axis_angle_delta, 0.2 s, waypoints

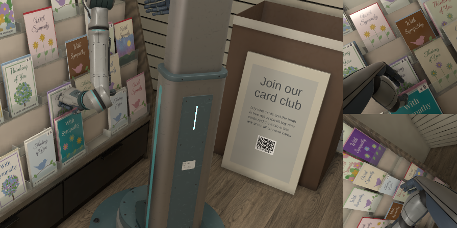R 343 -22 855, 7 99 -14, 87 -13 -48, 93, tips 15 -10 122, 21 103 119, 4 105 123, -13 105 119, -28 101 98. L 219 301 498, 50 6 -87, -72 -54 -45, 26, tips 15 -27 122, 23 -68 123, 7 -68 123, -9 -32 78, -19 -32 70. Camera -1293 626 1307, 80 -39 -46, -38 -92 10

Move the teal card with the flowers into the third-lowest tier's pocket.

right position: 0.0 0.0 0.0
left position: 0.4 0.0 -1.0; rotation: -0.79 -0.21 -0.58 0.9; gripper: 2.6; thumb: 0.0 0.0 0.0; index: 0.0 0.0 0.0; middle: 0.0 0.0 0.0; ring: 0.0 0.0 0.0; little: 0.1 0.0 0.0
